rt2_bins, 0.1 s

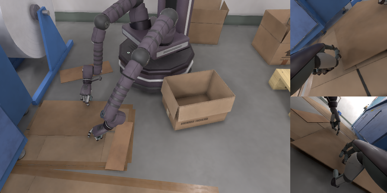R 627 59 22, 15 23 -96, 53 80 27, 27, tips 15 11 122, 15 72 122, 6 35 80, -9 32 71, -22 32 63. L 680 364 8, 8 -4 -100, -88 47 -9, 0, tips 34 -89 106, 29 -118 140, 6 -32 67, -9 -29 61, -21 -30 57. Camera 822 1099 1081, -39 -59 -71, -84 55 0

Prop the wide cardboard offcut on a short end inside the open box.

0 130 130 141 128 128 128 197 128 128 128 128 128 128 128 128 128 128 128 128 128 128 128 128 128 128 128 128 128 255 128 128 128 128 128 128 128 128 128 128 128 128 128 128 128
